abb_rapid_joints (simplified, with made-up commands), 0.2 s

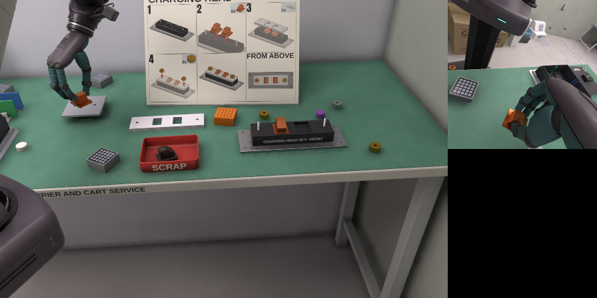R joints -14 47 13 74 8 94 -141, 455 192 122, -5 -12 -99, -97 22 2, 17, tips 15 29 124, 21 62 125, 4 61 126, -13 55 122, -28 57 110. Torso joints 687. Base. Camera -109 -539 572, 69 42 -59, 49 -87 -4
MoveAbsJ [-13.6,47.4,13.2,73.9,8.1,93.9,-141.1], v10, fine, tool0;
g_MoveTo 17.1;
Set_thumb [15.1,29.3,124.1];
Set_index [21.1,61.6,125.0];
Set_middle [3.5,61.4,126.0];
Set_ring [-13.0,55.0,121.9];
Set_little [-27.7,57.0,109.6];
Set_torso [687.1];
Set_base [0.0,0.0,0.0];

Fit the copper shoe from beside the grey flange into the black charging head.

MoveAbsJ [-3.3,44.3,7.1,77.4,20.8,87.9,-129.7], v300, fine, tool0;
g_MoveTo 2.2;
Set_thumb [15.9,42.2,120.4];
Set_index [20.8,54.0,122.5];
Set_middle [3.9,55.0,123.6];
Set_ring [-13.0,54.9,121.9];
Set_little [-27.7,56.9,109.6];
Set_base [0.0,-0.1,0.0];
